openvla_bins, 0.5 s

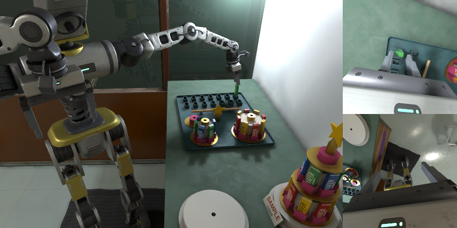R -237 19 536, 2 84 55, -82 33 -47, 110. L 372 -186 1339, 30 79 54, 6 55 -84, 35. Base. Camera 1525, -2 -84 -55

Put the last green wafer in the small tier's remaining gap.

128 128 128 128 128 128 255 129 142 138 128 126 127 80 128 128 128
